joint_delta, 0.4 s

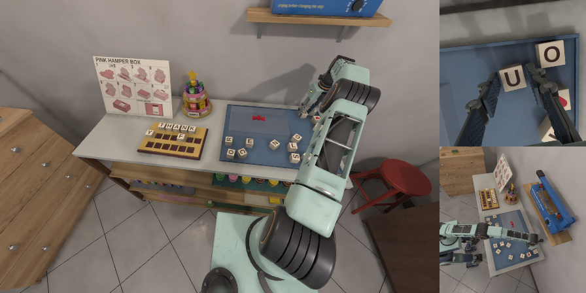R joints 24 65 4 39 2 67 -33, 712 -262 867, 17 2 -99, 16 -99 0, 43. Torso joints 304. Base. Camera -7 144 1431, 59 7 -81, 12 -99 0

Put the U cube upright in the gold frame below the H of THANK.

R500501500501500499500485 B500500500
